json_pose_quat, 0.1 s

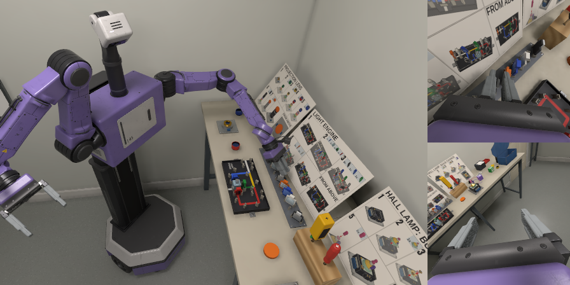R 245 -474 326, 87 2 -50, -4 -99 -11, 94. L 701 283 89, 70 -11 -70, -15 -99 0, 17. Base. Camera 817 -581 1000, -36 63 -69, 85 53 5
{"right": {"position": [0.245, -0.474, 0.326], "rotation": [0.038, -0.864, 0.045, -0.499], "gripper": 0.094}, "left": {"position": [0.701, 0.283, 0.089], "rotation": [0.031, 0.920, -0.070, 0.386], "gripper": 0.017}, "base": [0.000, 0.000, 0.000]}

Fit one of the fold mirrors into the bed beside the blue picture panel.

{"left": {"position": [0.703, 0.283, 0.084]}}
